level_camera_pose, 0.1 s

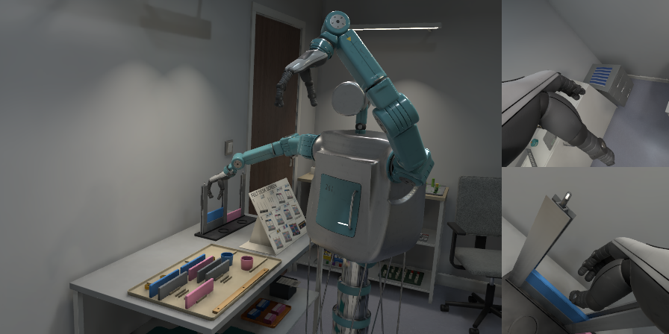R -160 567 2176, -6 100 -1, -91 -5 42, 29, tips 15 25 124, 22 69 125, 4 69 125. L 122 44 1181, 0 100 0, 84 0 55, 96, tips 15 12 123, 21 -106 124, 4 -106 125. Base. Camera 750, 1 18 98, 100 -4 0
R460642794494600499409495542029t500500500i500500500m500500500 L530511545500600500584500555096t500500500i500500500m500500500 B500500500

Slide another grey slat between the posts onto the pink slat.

R460628794494600499409495541029m500499500
